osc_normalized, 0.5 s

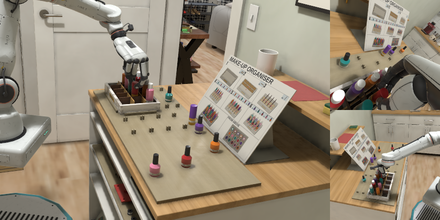R 514 284 119, 1 -1 -100, 83 -56 1, 19, tips 21 47 176, 34 87 178, 9 87 178, -14 61 80, -31 59 72. Camera 702 -1221 668, -3 92 -40, 99 7 8

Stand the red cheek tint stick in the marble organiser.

[0.001, 0.001, -0.077, 0.000, 0.000, 0.000, 0.94, -0.004, -0.005, 0.008, 0.000, 0.000, 0.000, 0.000, 0.000, 0.000, 0.000, 0.000, 0.000, 0.000, 0.000, 0.000]
